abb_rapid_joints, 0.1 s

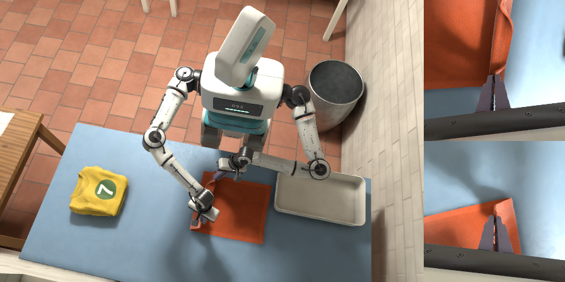R joints 92 14 -107 73 89 -70 81, 568 -64 86, 15 1 -99, -37 -93 -6, 5. L joints 70 28 -90 123 -122 68 111, 356 -40 91, 17 -42 -89, 20 -87 45, 4. Torso joints 389. Base. Camera 806 9 1536, -40 -7 -91, -19 98 1
T_ROB_R: MoveAbsJ [91.8,14.4,-106.6,72.9,88.8,-70.3,81.5], vmax, fine, tool0;
T_ROB_R: g_MoveTo 4.5;
T_ROB_L: MoveAbsJ [70.4,28.0,-89.7,122.8,-121.9,67.8,110.6], vmax, fine, tool0;
T_ROB_L: g_MoveTo 4.3;
Set_torso [389.0];
Set_base [0.0,0.0,0.0];

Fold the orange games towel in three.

T_ROB_R: MoveAbsJ [91.4,11.6,-108.1,71.6,88.0,-69.1,89.9], vmax, fine, tool0;
T_ROB_R: g_MoveTo 0.0;
T_ROB_L: MoveAbsJ [68.5,30.9,-89.1,122.8,-120.8,67.1,113.7], vmax, fine, tool0;
T_ROB_L: g_MoveTo 6.2;
Set_torso [387.5];
Set_base [-0.1,0.0,0.0];
